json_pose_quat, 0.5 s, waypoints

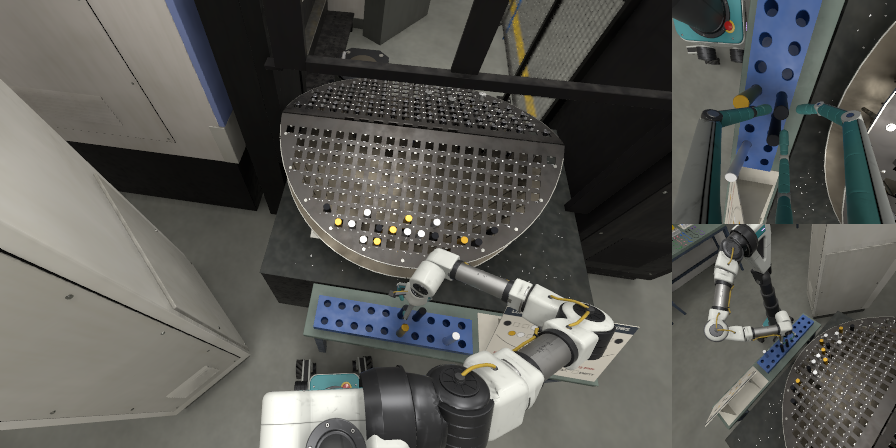R 336 -278 186, 1 0 -100, 89 -45 1, 43, tips 0 -28 199, 24 14 199, -24 14 199. Base. Camera 40 -13 1363, 48 -1 -88, -4 -100 -1
{"arm": {"position": [0.336, -0.278, 0.186], "rotation": [0.003, 0.851, 0.525, 0.004], "gripper": 0.043, "thumb": [0.000, -0.028, 0.199], "index": [0.024, 0.014, 0.199], "middle": [-0.024, 0.014, 0.199]}, "base": [0.000, 0.000, 0.000]}

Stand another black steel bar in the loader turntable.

{"arm": {"position": [0.334, -0.280, 0.168], "rotation": [0.002, 0.851, 0.525, 0.003], "gripper": 0.034, "thumb": [0.000, -0.023, 0.199], "index": [0.020, 0.011, 0.199], "middle": [-0.020, 0.012, 0.199]}}
